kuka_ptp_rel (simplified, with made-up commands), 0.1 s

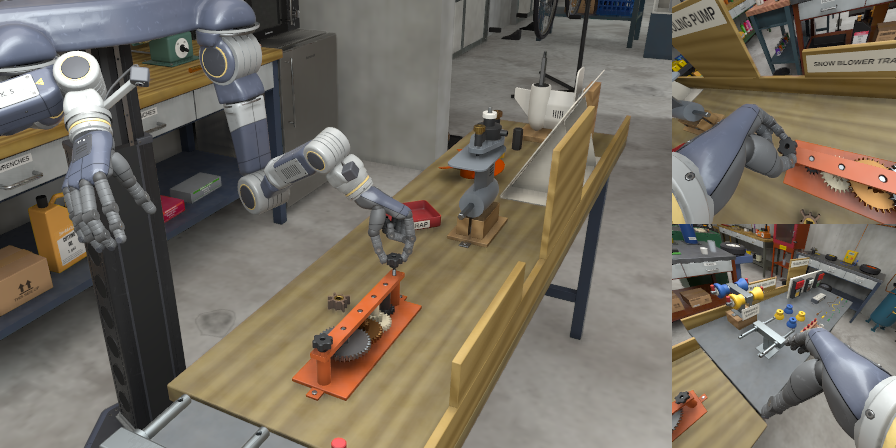R joints 60 91 -72 133 53 -102 122, 443 -220 324, 40 24 -88, 64 -77 8, 96, tips 15 -12 123, 21 106 124, 4 106 125, -13 107 122, -28 104 102. L joints 16 14 -20 107 -18 -85 62, 516 248 114, 28 -20 -94, -58 -82 0, 13, tips 15 -27 124, 15 -65 125, 7 -45 63, -10 -43 56, -22 -42 51. Torso joints 594. Base. Camera 1270 -583 735, -66 60 -44, 68 73 -2

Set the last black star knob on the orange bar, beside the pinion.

L: PTP_REL {A1 0.08, A2 -0.31, A3 0.05, A4 -0.30, A5 -0.06, A6 0.62, A7 0.05}
L: GRIP(0.0)
